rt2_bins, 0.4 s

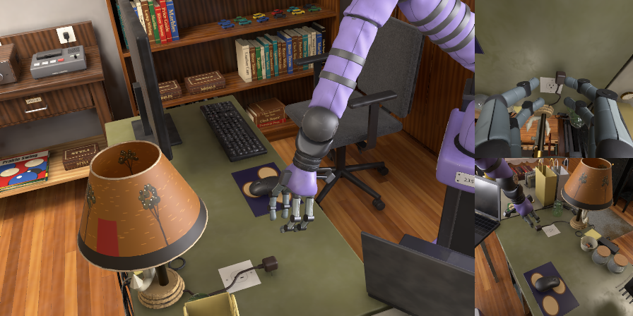R 449 -396 129, 28 -24 -93, 61 79 -2, 38, tips 18 -30 146, 18 24 145, -18 24 145, -18 -24 145. Camera 1204 -54 844, -72 -43 -54, -46 88 -10

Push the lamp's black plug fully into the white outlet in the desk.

0 155 121 93 123 116 106 161 128 128 128 128 128 128 128 128 128 128 128 128
